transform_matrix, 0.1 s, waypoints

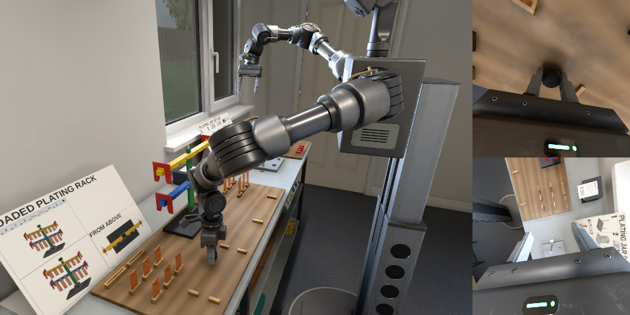R 561 -339 477, 4 38 -92, 100 -8 1, 76. L 479 348 35, 0 0 -100, 18 -98 0, 32. Base. Camera 195 1021 654, 28 -89 -36, -95 -30 1
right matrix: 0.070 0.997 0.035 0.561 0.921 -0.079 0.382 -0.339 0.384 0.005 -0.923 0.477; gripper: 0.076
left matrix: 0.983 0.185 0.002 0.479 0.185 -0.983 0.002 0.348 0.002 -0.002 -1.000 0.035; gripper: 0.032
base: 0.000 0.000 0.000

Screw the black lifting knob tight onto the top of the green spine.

right matrix: 0.070 0.997 0.031 0.561 0.921 -0.077 0.382 -0.340 0.383 0.002 -0.924 0.477
left matrix: 0.983 0.185 0.003 0.479 0.185 -0.983 0.002 0.348 0.003 -0.002 -1.000 0.065; gripper: 0.000
base: 0.001 0.000 0.000
